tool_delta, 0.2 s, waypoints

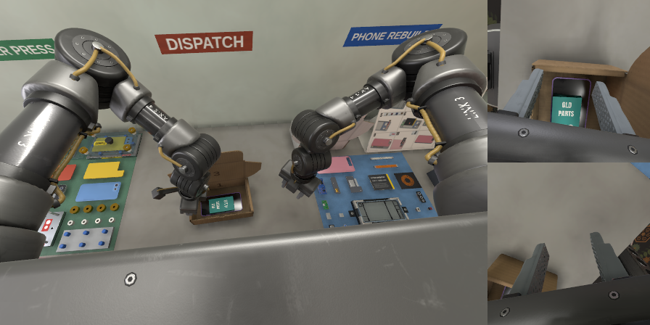R 166 609 241, 0 100 0, 75 0 -66, 51. L -178 614 197, -24 97 1, -1 -2 100, 60. Base. Head -6 60. Camera 730, 0 87 50, 100 0 0

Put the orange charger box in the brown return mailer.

R501501501500500500500 L571489518500501503499 B500500500 E503500
